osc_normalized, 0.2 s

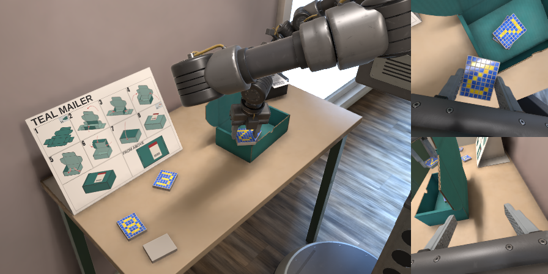R 596 -166 139, 4 87 -50, 100 -2 4, 89. L 419 167 125, 21 -12 -97, -66 -75 -5, 57. Camera -104 973 875, 51 -60 -62, -76 -65 0

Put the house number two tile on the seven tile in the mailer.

[0.000, -0.001, 0.000, 0.000, 0.000, 0.000, -0.62, 0.133, -0.321, -0.007, -0.038, -0.004, 0.303, 0.14]
